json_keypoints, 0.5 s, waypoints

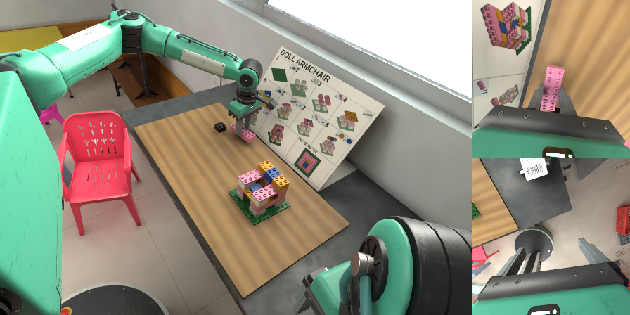R 443 -334 268, 0 0 -100, 0 -100 0, 110. L 656 333 47, 1 1 -100, -94 -35 -1, 31. Base. Camera 288 -346 642, 34 64 -69, 92 -39 8
{"right": {"points": [443.1, -333.6, 387.8, 442.8, -268.6, 267.8, 442.8, -398.6, 267.8]}, "left": {"points": [654.7, 331.8, 167.0, 631.9, 323.7, 46.8, 679.3, 341.5, 47.2]}, "base": [0.0, 0.0, 0.000]}

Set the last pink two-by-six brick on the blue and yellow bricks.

{"right": {"points": [442.8, -333.9, 388.0, 442.5, -268.8, 268.0, 442.5, -398.8, 267.9]}, "left": {"points": [644.9, 259.8, 227.0, 626.5, 254.3, 106.8, 665.5, 266.5, 107.2]}, "base": [0.0, -0.1, 0.000]}
